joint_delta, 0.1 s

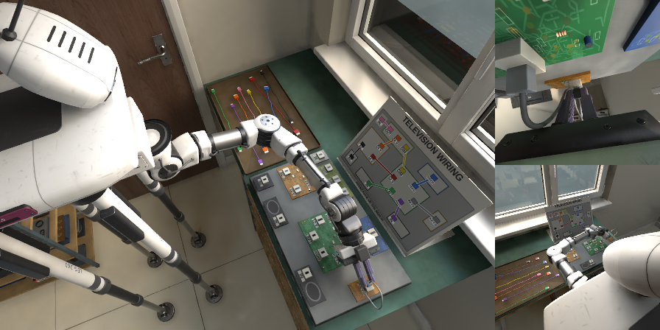R joints -11 76 91 93 -87 -37 14, 675 -500 67, 0 -81 -59, 100 0 1, 14. Torso joints 594. Base. Camera 377 -591 1006, 11 54 -83, 93 -36 -11

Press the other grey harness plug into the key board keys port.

R503502501497500497498513 B500500500
